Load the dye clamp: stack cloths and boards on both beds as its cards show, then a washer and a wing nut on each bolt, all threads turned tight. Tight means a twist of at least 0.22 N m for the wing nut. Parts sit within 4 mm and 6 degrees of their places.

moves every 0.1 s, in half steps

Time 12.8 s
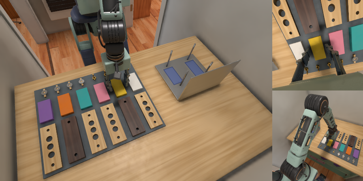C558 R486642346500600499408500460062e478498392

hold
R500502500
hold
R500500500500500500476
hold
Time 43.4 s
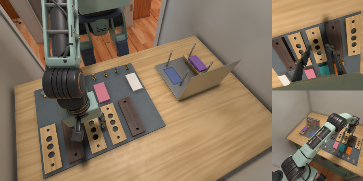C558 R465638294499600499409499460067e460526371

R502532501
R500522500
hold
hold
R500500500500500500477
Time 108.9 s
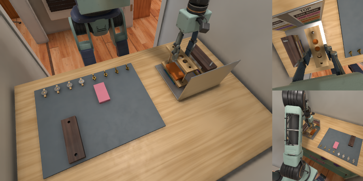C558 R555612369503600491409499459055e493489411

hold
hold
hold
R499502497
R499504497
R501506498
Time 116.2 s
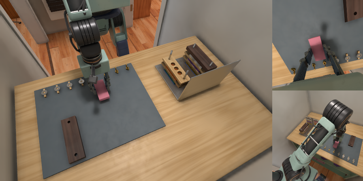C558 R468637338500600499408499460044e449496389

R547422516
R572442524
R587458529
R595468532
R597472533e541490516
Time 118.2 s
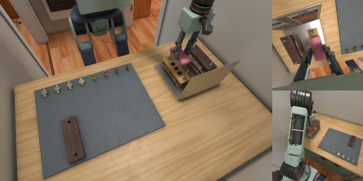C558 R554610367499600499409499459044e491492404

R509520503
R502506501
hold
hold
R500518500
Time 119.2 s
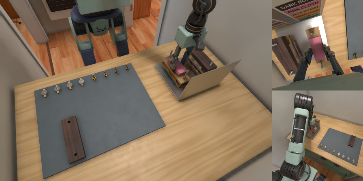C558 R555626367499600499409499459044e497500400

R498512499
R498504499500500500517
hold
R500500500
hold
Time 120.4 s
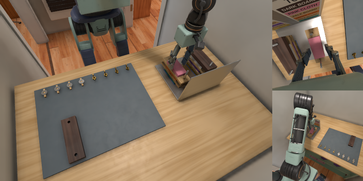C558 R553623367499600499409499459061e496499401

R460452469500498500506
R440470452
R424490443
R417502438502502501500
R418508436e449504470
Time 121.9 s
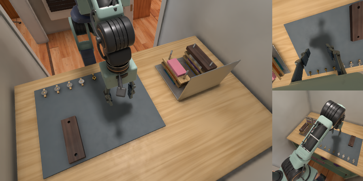C558 R488624318499600500409499459067e460503383

R419512439
R418510436e456538475
R418510436
R419512439
R417512438
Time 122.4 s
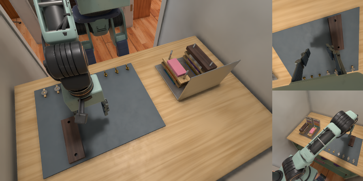C558 R466627301499600500409499459067e448514376

R418512436
R421514440
R429518447
R448522459
R470524475
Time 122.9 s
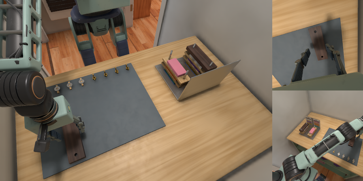C558 R448631288500600501409500459067e442532370

R487514489
hold
hold
hold
R502512501500502500500
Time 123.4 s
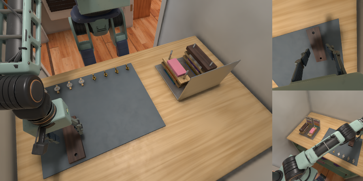C558 R447633286499600500409499459067e442535369

R502526501
R502538501
R500540500
R500534500
R501522498
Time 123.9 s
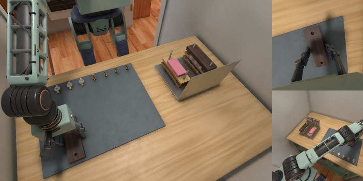C558 R447642286499600500409499460067e442540368

R500510500
hold
hold
hold
R502500501500500500477
hold
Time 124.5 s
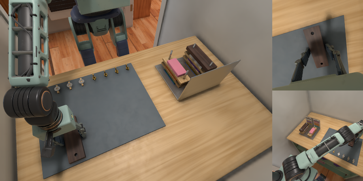C558 R447643286499600500409499460067e442541368

R500500500
hold
hold
hold
R500490500
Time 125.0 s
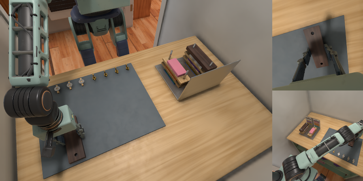C558 R447643286499600500409499460055e443541368

R500470500
R505444504
R515422511
R534420524
R557436543e509418528
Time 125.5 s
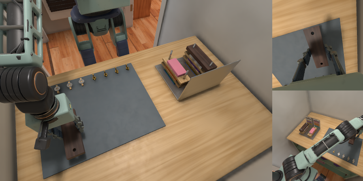C558 R451627289499600499408499460055e443527371

R574458557
R580472563
R586478565
R584482564
R584482564
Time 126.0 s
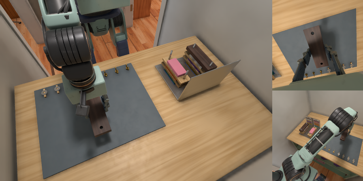C558 R472619306499600499408499460055e451508380

R584480564
R584480564
R584480564
R586480565e531470527
R582480564
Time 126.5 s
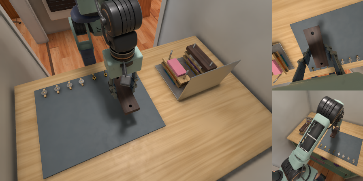C558 R496614324499600499408499460055e461497388

R583480562
R586480565
R586480565500498500500
R584480562
R584482564
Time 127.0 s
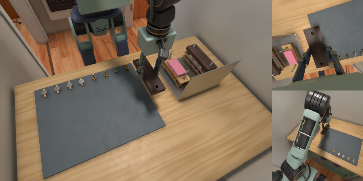C558 R519609341499600499409498459055e472491396

R584480564
R582480564
R584480564
R583484562e534500518
R581486561
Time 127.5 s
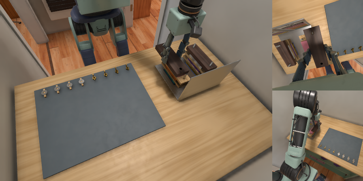C558 R543604359499600499409498459055e483489403

R569502553
R549524538
R529540520
R512542508
R503532503
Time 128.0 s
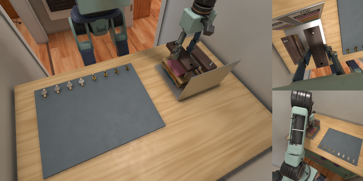C558 R555610367499600499409499459055e491493404

hold
R500502500
hold
hold
R500500500500498500500
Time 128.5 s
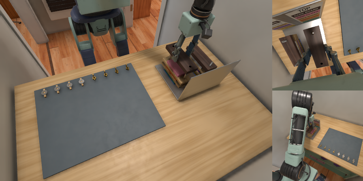C558 R555613368499600499409499459055e492494403

R500502500
R500506500
R500510500
R500512500
R500512500
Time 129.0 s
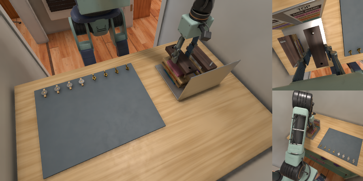C558 R555615367499600499409499458055e493495403

R499508502
hold
R500498500
hold
R501500498
R500510500
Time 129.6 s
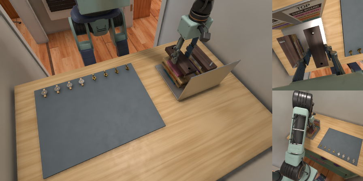C558 R555616368499600499409499458055e493495402

R500522500
R500530500
R499534502
R499528502
R500518500
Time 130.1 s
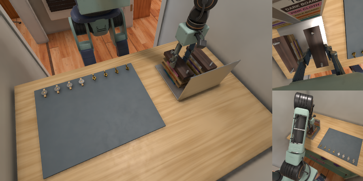C558 R555623368499600499409499458055e495499400

hold
R500502500500500500512
hold
hold
hold
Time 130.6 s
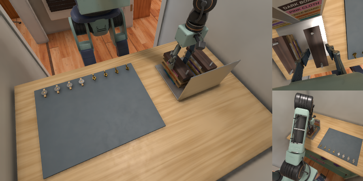C558 R555624368499600499409499458067e496499400

hold
hold
R496482499
R490462499
R470452496
R446454492500502500469
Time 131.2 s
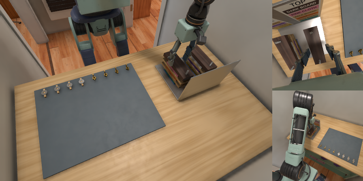C558 R552618367499600499409499458067e492495402

R420472488
R403494486e437468500
R397508486
R393512485
R397514486
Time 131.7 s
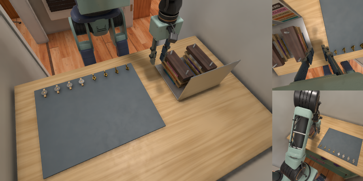C558 R529615364500600499409499459036e476486404

R398516484
R398516484
R399518487
R397518486500502500500
R398516484
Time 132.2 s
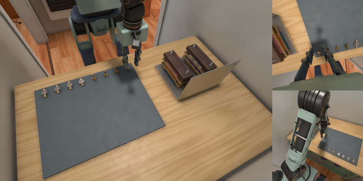C558 R497621360500600499408500460036e462483403

R398516484
R399518487
R397518486
R395516486501502503500
R398516484
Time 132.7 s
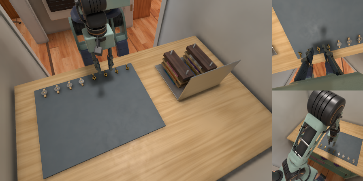C558 R469625357500600500408500460036e448483402

R400518485e443512493
R401518486
R410520486
R436522491
R460524495
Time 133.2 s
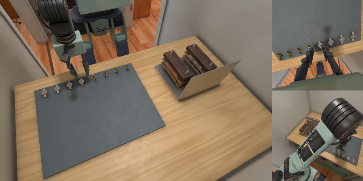C558 R444631353500600500408500461036e434488400

R482514496
hold
hold
hold
R500512500
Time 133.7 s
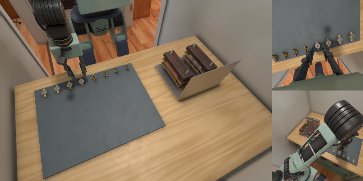C558 R442632353499600500408499461036e434489399

R500526500
R500536500
R500538500
R500532500
R500522500
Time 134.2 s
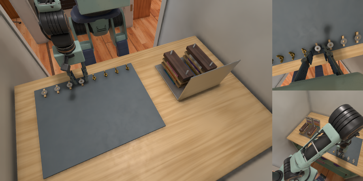C558 R442641353499600500408499461036e434494393

R500510500
hold
hold
R500500500498502499478
hold
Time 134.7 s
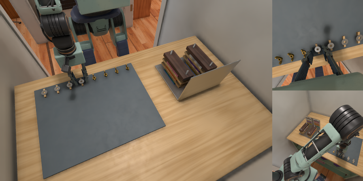C558 R442643353499600499408499461034e434495392

R500500500500500500500
hold
hold
hold
R500496500
